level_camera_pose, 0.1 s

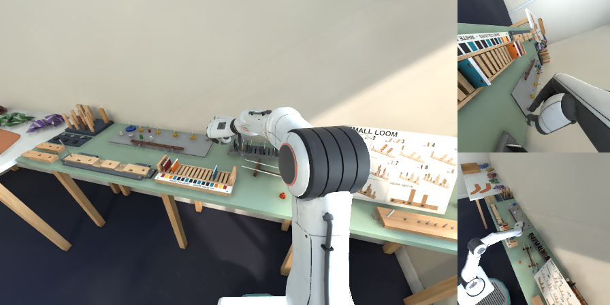R -44 528 748, 2 81 59, -97 -13 21, 0, tips 21 52 176, 23 81 178, 9 62 105, -14 57 94, -30 56 84. Camera 643, 0 62 78, 100 0 0
R489632437502581559403487521000t500500500i500500500m500500500r500500500l500500500

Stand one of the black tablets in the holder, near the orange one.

R500633443502578563403487519000t501501500m500501499
